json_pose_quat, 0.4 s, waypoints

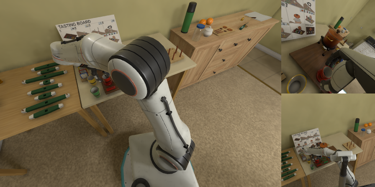R 557 286 79, 2 -1 -100, 52 -85 2, 63, tips 21 24 177, 34 108 178, 9 108 178, -14 58 90, -31 57 83. Base. Camera 13 146 614, 57 -10 -82, -17 -99 0
{"arm": {"position": [0.557, 0.286, 0.079], "rotation": [0.009, 0.962, 0.272, 0.006], "gripper": 0.063, "thumb": [0.021, 0.024, 0.177], "index": [0.034, 0.108, 0.178], "middle": [0.009, 0.108, 0.178], "ring": [-0.014, 0.058, 0.090], "little": [-0.031, 0.057, 0.083]}, "base": [0.000, 0.000, 0.000]}

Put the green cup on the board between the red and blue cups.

{"arm": {"position": [0.535, 0.305, 0.127], "rotation": [0.006, 0.971, 0.239, 0.008], "gripper": 0.066, "index": [0.034, 0.110, 0.178], "middle": [0.009, 0.110, 0.178], "ring": [-0.014, 0.057, 0.093], "little": [-0.030, 0.056, 0.084]}}
